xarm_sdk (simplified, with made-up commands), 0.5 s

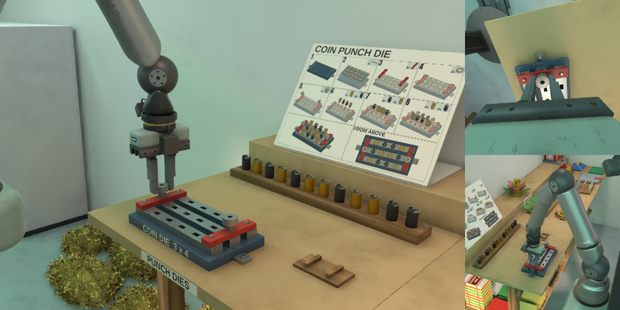R 384 -140 71, 0 0 -100, 100 -9 0, 25. Base. Camera -116 -861 405, 67 69 -29, 72 -69 1
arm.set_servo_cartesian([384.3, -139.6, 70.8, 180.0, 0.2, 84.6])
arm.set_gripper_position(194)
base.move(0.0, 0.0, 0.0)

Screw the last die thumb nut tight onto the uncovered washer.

arm.set_servo_cartesian([383.6, -138.9, 69.8, 180.0, 0.2, 53.9])
arm.set_gripper_position(1)
base.move(0.0, 0.1, 0.0)
